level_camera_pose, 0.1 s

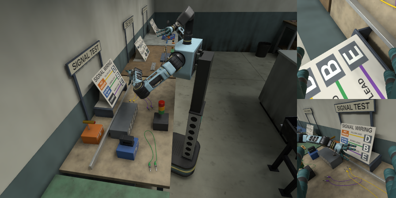R 126 431 1694, -73 16 -66, -63 21 75, 112, tips 19 -66 131, 19 66 131, -19 66 131, -19 -66 131. L -201 739 1375, -41 58 70, 17 81 -57, 112, tips 19 66 131, 19 -66 131, -19 -66 131, -19 66 131. Base. Camera 973, -1 59 81, 100 3 0
R531608674427516434437521575112t500500500i500500500m500500500r500500500 L450685594459558570517581443112t500500500i500500500m500500500r500500500 B500500500

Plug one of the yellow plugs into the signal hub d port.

L460697585467580551566558452112
